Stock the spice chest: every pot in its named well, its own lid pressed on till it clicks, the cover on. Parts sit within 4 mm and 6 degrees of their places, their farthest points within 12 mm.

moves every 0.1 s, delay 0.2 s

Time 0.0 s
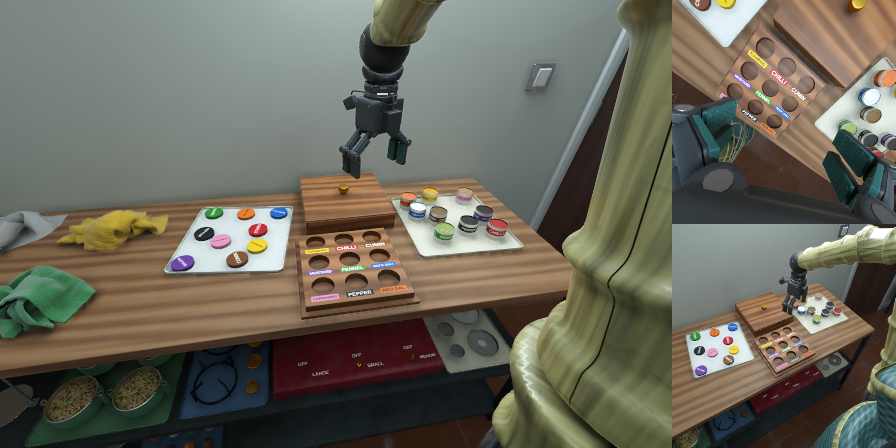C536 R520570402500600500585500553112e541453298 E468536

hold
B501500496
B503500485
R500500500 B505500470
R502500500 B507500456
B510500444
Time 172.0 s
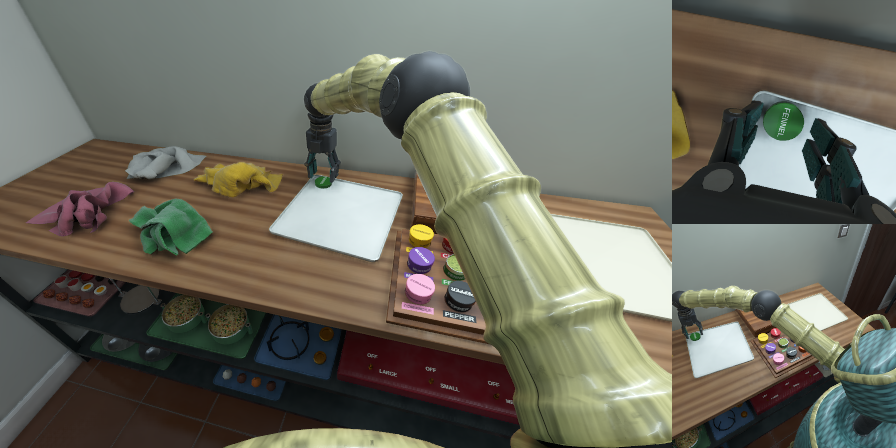C541 R489628462500600500593499464064e529535354 E501541

R500505499
R500510499
R500511500
R500509500
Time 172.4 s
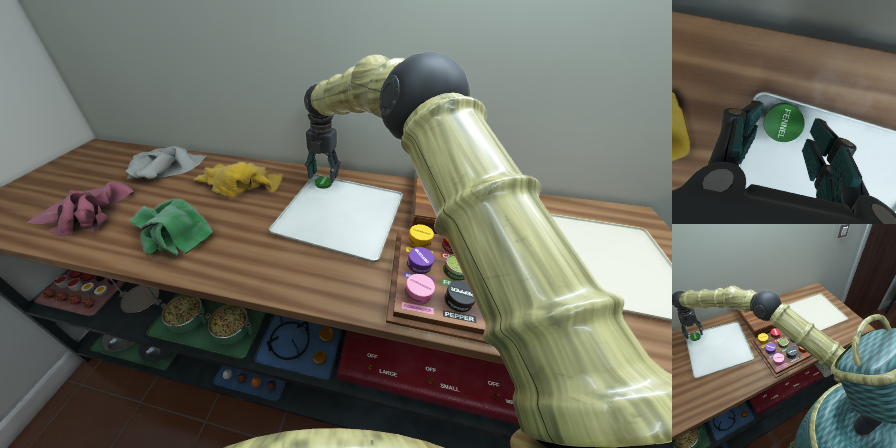C541 R489629462500600500593500464064e529535354 E501541

R500506500
R500504500500500500482e505503501
R500502500e505502502
R501502500e502501500
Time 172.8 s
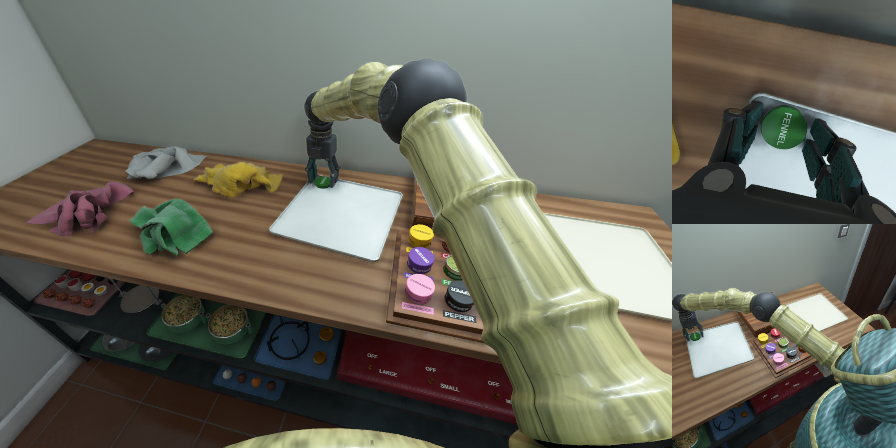C541 R489633462500600500593500464064e529537355 E501541

Re500501500
hold
hold
hold
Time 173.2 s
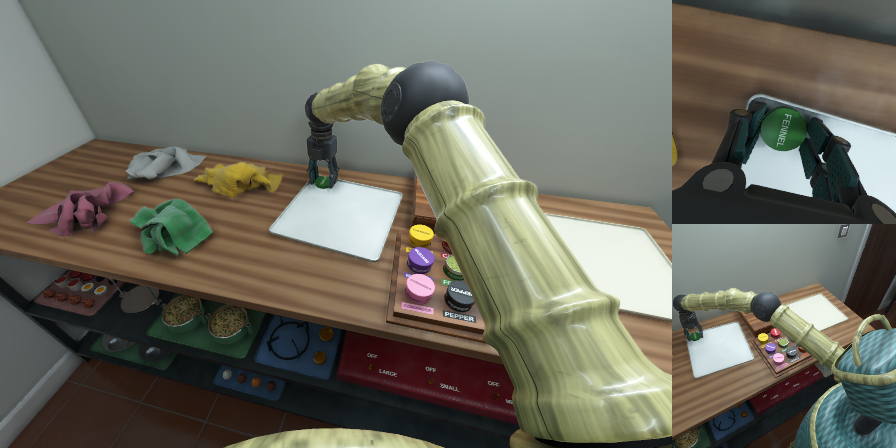C541 R489634462500600500593500464055e530537355 E501541

hold
R502492496
R506483492
R515477481
R523478470500499501500
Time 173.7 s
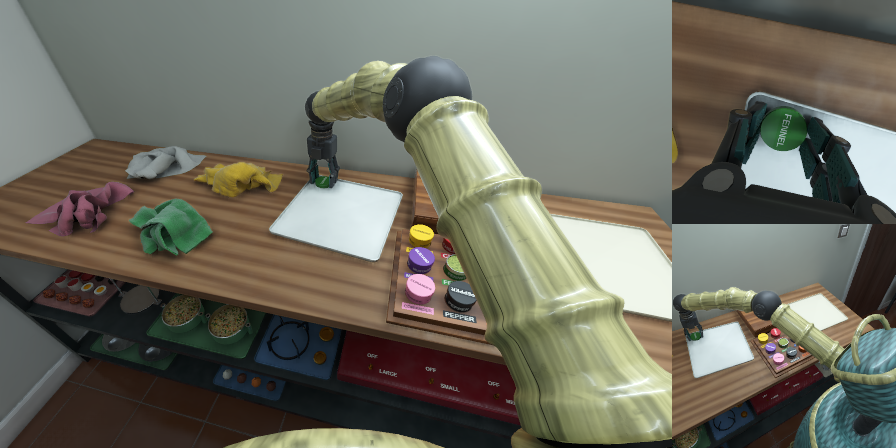C541 R490632460500600500593500464055e530536354 E501541

R530482463499498501500
R532488460499498500500
R532492459
R533493458499499500500
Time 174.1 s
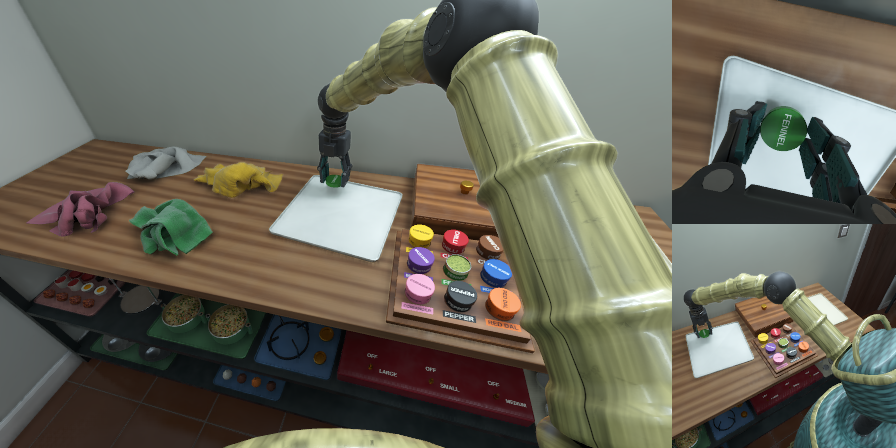C541 R500624448500600501594501465055e539516348 E501541

R534493458499498500500
R534493459
R533494459499498499500e527471477
R532494459
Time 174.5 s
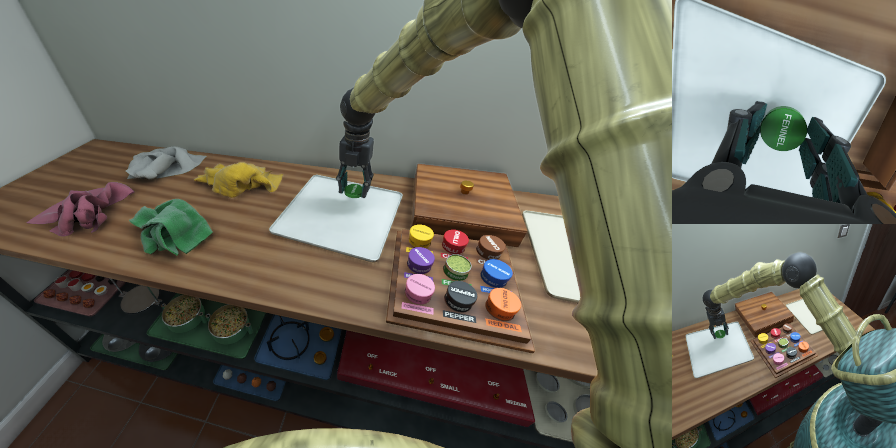C541 R514621430499600501595501467055e550498337 E501541

R533494458499498500500
R533494458
R533494459499499500500
R533494459499498500500
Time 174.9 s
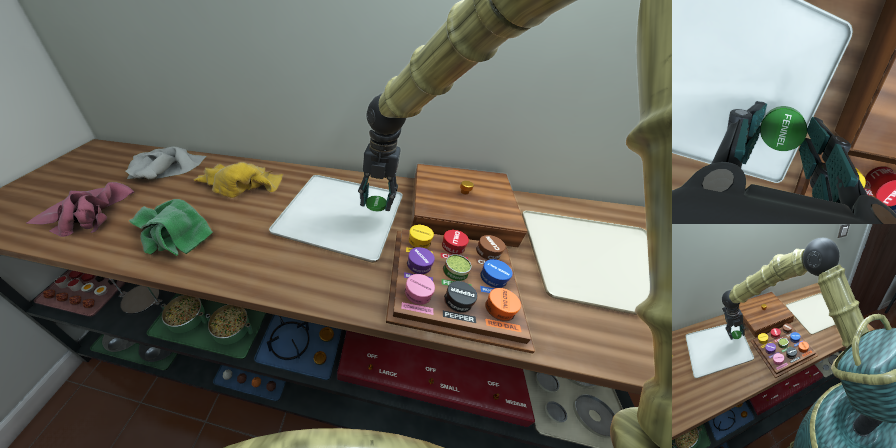C541 R529619411500600501595501470055e562485326 E501541

R533494459
R533493459499499499500e525482471
R533494459499498499500
R533494459
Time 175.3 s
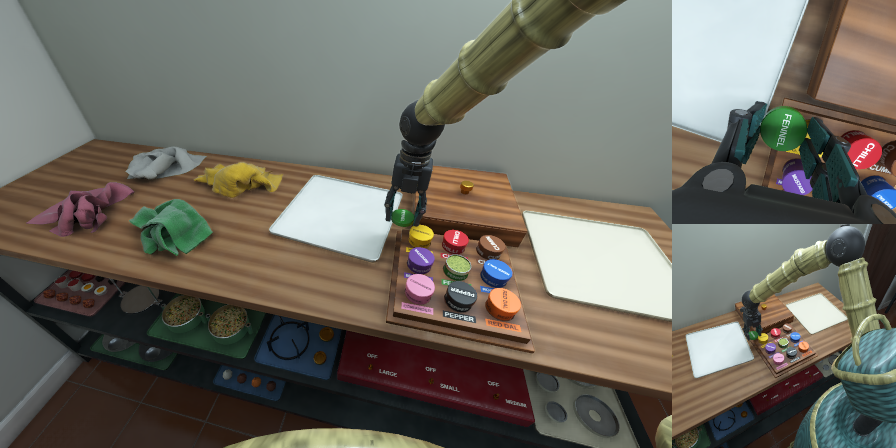C541 R543616393499600501596501472055e572475313 E501541

R533495459499499500500
R532497460499498500500
R531503462
R527508467500499499500
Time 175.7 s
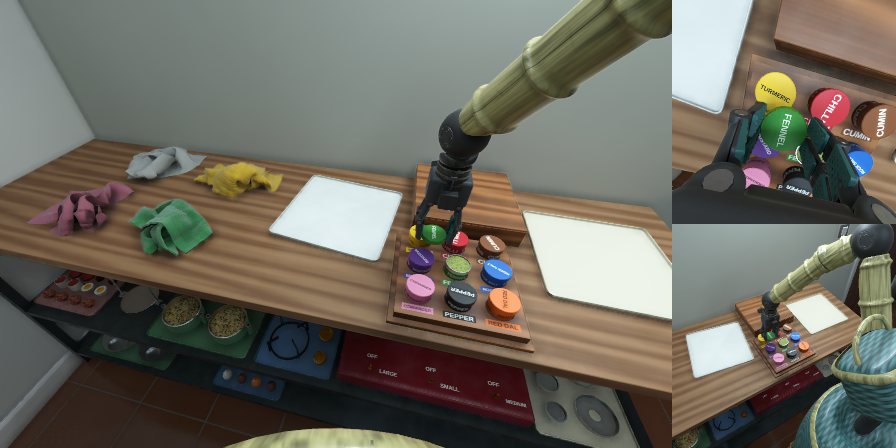C541 R558614375499600500597501474055e583468299 E501541

R518512478
R509512489e505503502
R503509496e503504504
Re500502502
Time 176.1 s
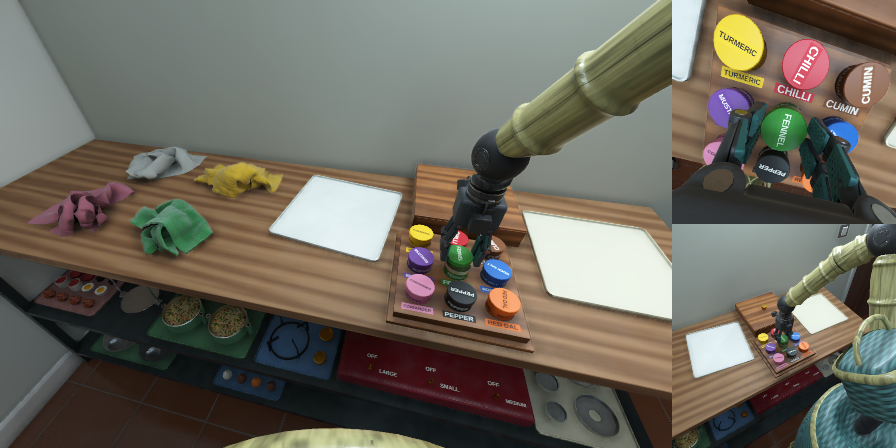C541 R568617363500600501597500476055e589465291 E501541

hold
hold
hold
hold
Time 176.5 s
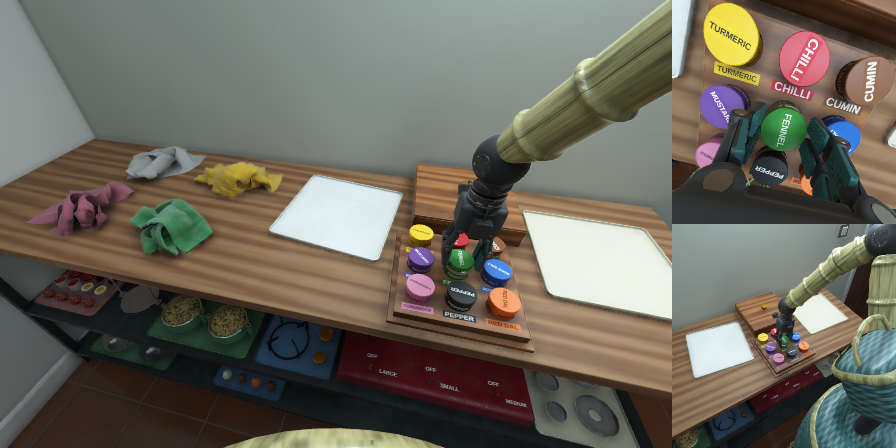C541 R568619362500600500597500476055e590466292 E501541

R500500500
R500502501
R500503501
R500504500
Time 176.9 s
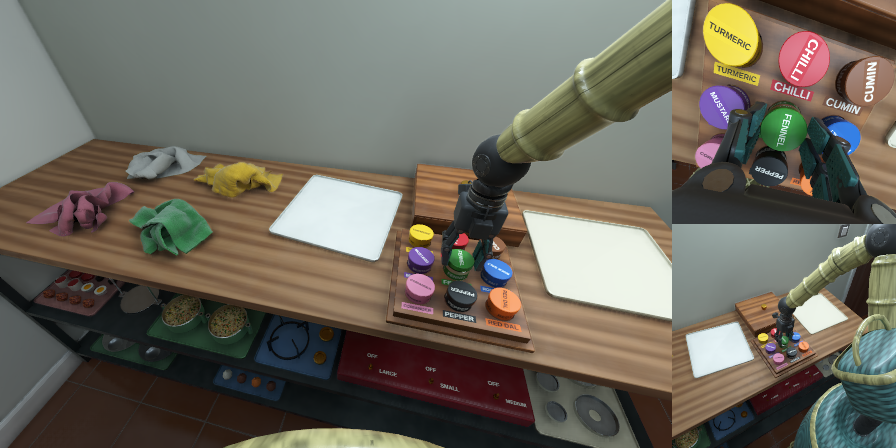C541 R568619362500600500597500476055e590466292 E501541

R500505500
R500505500
R500505500
R500505499
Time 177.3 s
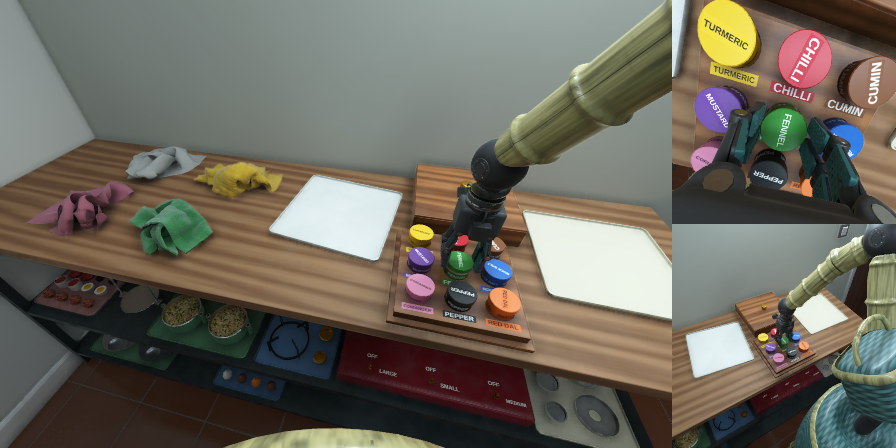C541 R568621363500600500597500476055e590467293 E501541

R500503499
R499503500
hold
hold
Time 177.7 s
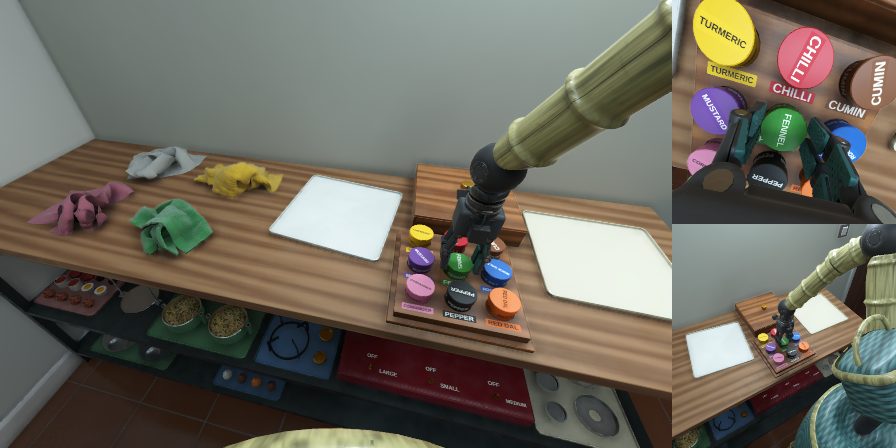C541 R568622363500600501597500476055e589467295 E501541

R500506500
R500509500
R500510500
hold
hold
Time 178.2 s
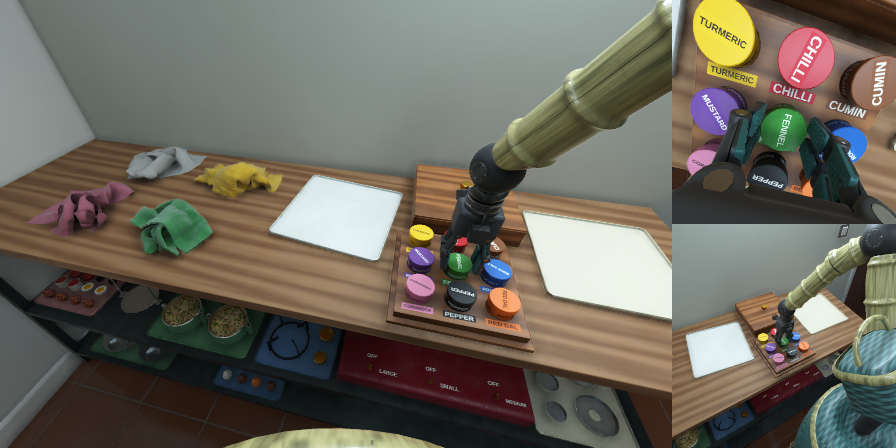C541 R568623363500600501597500476056e589467295 E501541

R500507500
hold
R500503500
R500500500499500500512
hold
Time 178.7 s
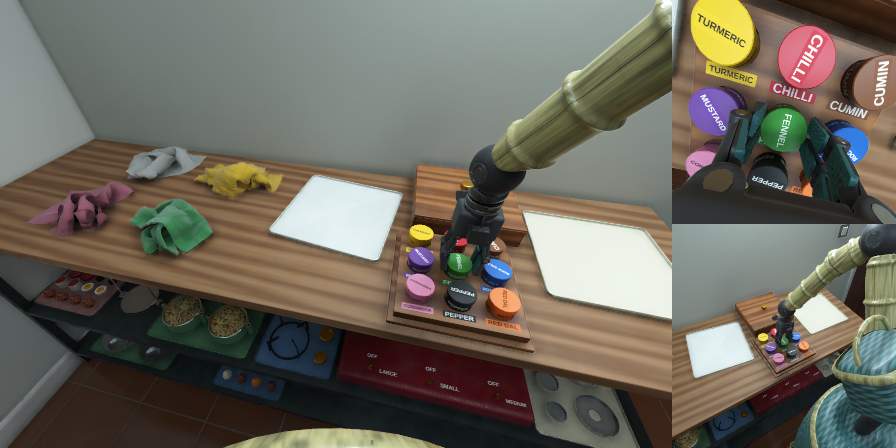C541 R568623363500600500597500476055e589467296 E501541

hold
hold
R500498501
R501491504
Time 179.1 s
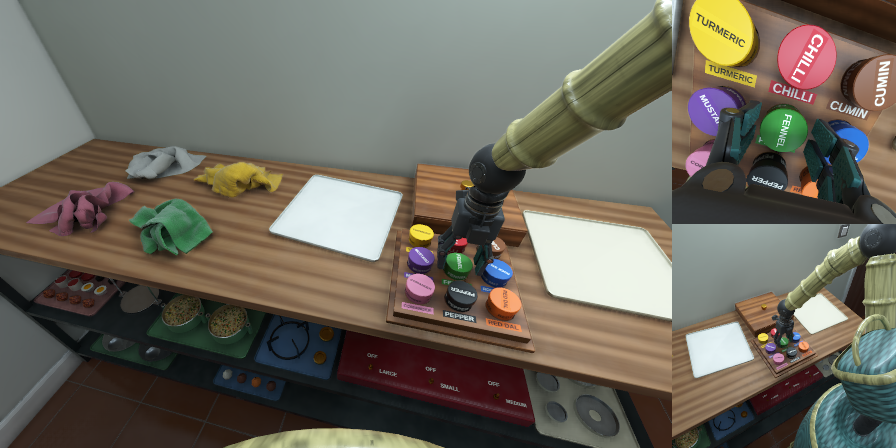C541 R568623362500600499597500476067e589467295 E501541

R503483509501500500485
R508478522
R513479535
R516484544
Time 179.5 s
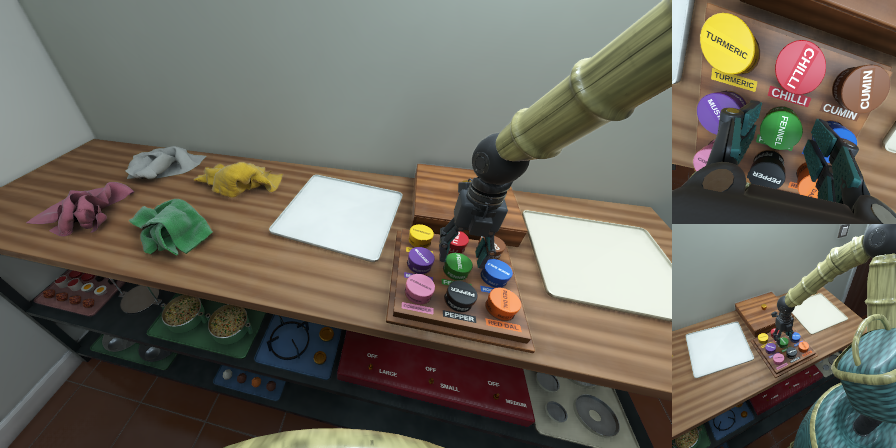C541 R570618366500600500597500476061e590467293 E501541

R518489548e516516518
R518492549500499500500
R519493549
R518494549
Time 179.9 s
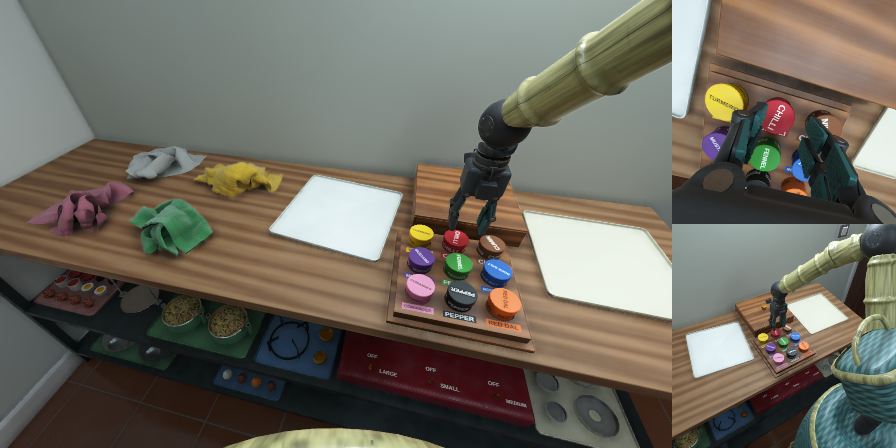C541 R577611385500600500597500476052e597471297 E501541

R518494549
R518494549
R518495549e505524526
R517497546e504525526
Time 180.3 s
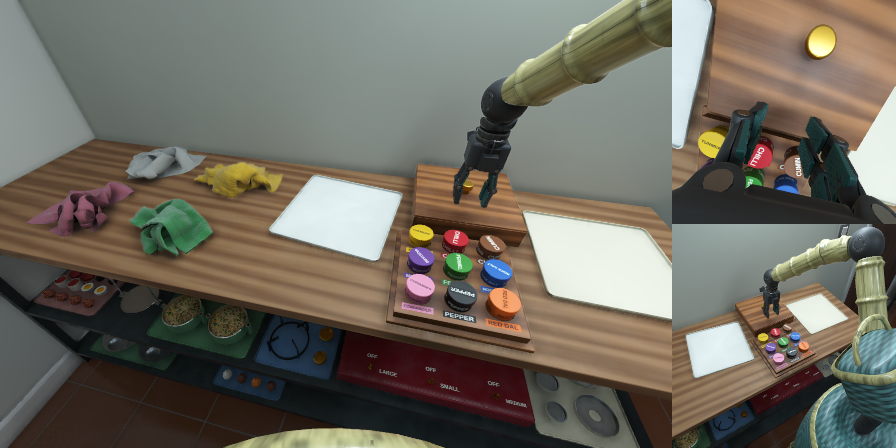C541 R585608407500600499597500477052e600480308 E501541

R516500542e501524524
R512503531e500519519
R506506518e500513513
R502504508
